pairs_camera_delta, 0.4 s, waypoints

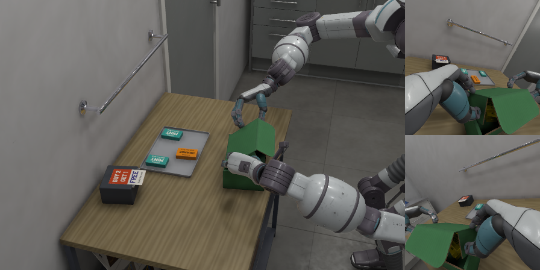R 177 -43 1758, -7 97 -23, -100 -7 -1, 41, tips 22 27 153, 30 88 155, 6 88 155. L 141 95 1572, 16 8 98, 96 21 -17, 41, tips 22 -27 153, 30 -88 154, 5 -89 155. Base. Camera 1128, -2 -81 -59

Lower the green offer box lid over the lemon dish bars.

R: position x=-28 y=-34 z=-6 rotation rx=+0.2 ry=+0.1 rz=-0.4 grip=-1 thumb thumb_x=-1 thumb_y=+0 thumb_z=+0 index index_x=+0 index_y=+0 index_z=-1 middle middle_x=+1 middle_y=-1 middle_z=+0 | L: position x=-31 y=-20 z=-25 rotation rx=-0.2 ry=+0.2 rz=-0.2 grip=-1 thumb thumb_x=-1 thumb_y=-1 thumb_z=+0 index index_x=+0 index_y=+0 index_z=+0 middle middle_x=+0 middle_y=+1 middle_z=+0 | base forward=+0 left=+0 turn_left=+0.0
